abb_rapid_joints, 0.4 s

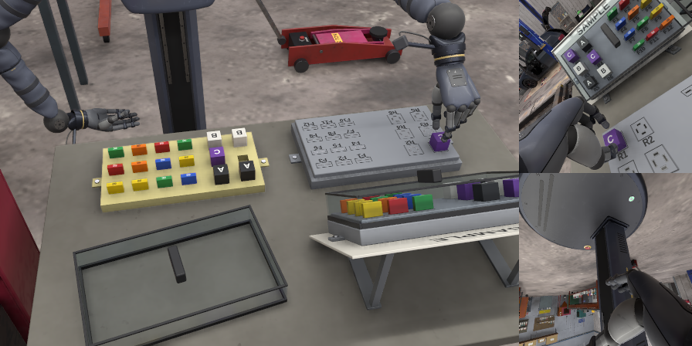R joints 0 53 -84 74 -29 54 -128, 60 -171 604, 5 98 20, -58 19 -80, 96, tips 15 -12 123, 21 106 124, 4 106 125, -13 107 122, -28 104 102. L joints 72 58 -63 59 77 -55 -3, 674 516 947, 5 1 -100, -100 0 -5, 15, tips 16 -26 124, 17 -69 126, 6 -45 63, -10 -43 56, -22 -42 51. Torso joints 666. Base. Camera 1436 -36 1666, -70 15 -70, 20 98 0
T_ROB_R: MoveAbsJ [-0.5,52.9,-84.0,74.3,-28.7,53.7,-128.1], vmax, fine, tool0;
T_ROB_R: g_MoveTo 96.0;
T_ROB_R: Set_thumb [15.0,-12.0,123.1];
T_ROB_R: Set_index [21.1,105.7,124.2];
T_ROB_R: Set_middle [4.0,106.3,125.3];
T_ROB_R: Set_ring [-12.5,106.7,121.6];
T_ROB_R: Set_little [-28.1,104.4,102.2];
T_ROB_L: MoveAbsJ [71.8,58.4,-62.8,58.7,77.4,-55.0,-3.1], vmax, fine, tool0;
T_ROB_L: g_MoveTo 15.3;
T_ROB_L: Set_thumb [15.7,-26.4,124.3];
T_ROB_L: Set_index [16.7,-68.9,125.7];
T_ROB_L: Set_middle [6.2,-44.5,63.1];
T_ROB_L: Set_ring [-10.3,-42.7,56.2];
T_ROB_L: Set_little [-22.1,-42.1,51.1];
Set_torso [666.2];
Set_base [0.0,0.0,0.0];

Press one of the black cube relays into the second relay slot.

T_ROB_R: MoveAbsJ [-0.6,53.3,-84.0,75.0,-28.7,53.5,-128.1], vmax, fine, tool0;
T_ROB_L: MoveAbsJ [74.6,58.2,-67.3,75.9,68.4,-59.2,17.4], vmax, fine, tool0;
T_ROB_L: g_MoveTo 19.8;
T_ROB_L: Set_thumb [15.9,-23.2,124.5];
T_ROB_L: Set_index [15.7,-69.6,125.7];
T_ROB_L: Set_middle [6.2,-44.3,70.2];
T_ROB_L: Set_ring [-10.3,-41.0,61.9];
T_ROB_L: Set_little [-21.6,-39.8,55.8];
Set_torso [663.8];
Set_base [-0.1,0.0,0.0];
